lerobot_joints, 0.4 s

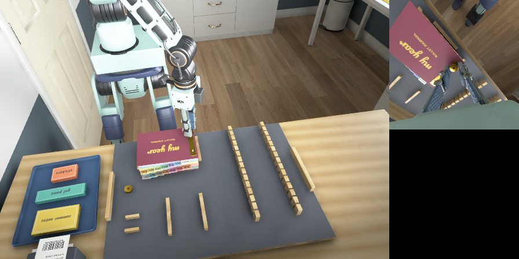R joints 3 39 39 119 -42 36 3, 397 210 105, 0 1 -100, -88 47 0, 24. Torso joints 395. Base. Camera 1020 153 745, -69 8 -72, 16 99 -5
{"j1.pos": 2.6, "j2.pos": 39.2, "j3.pos": 38.8, "j4.pos": 118.9, "j5.pos": -42.0, "j6.pos": 35.7, "j7.pos": 3.1, "grip.pos": 17, "t1.pos": 395.5, "forward.pos": 0.0, "left.pos": 0.0, "turn_left.pos": 0.0}

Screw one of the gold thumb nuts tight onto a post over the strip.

{"j1.pos": -8.2, "j2.pos": 35.4, "j3.pos": 25.5, "j4.pos": 118.8, "j5.pos": -28.8, "j6.pos": 31.7, "j7.pos": 47.5, "grip.pos": 0, "t1.pos": 396.3, "forward.pos": -0.1, "left.pos": 0.0, "turn_left.pos": 0.0}
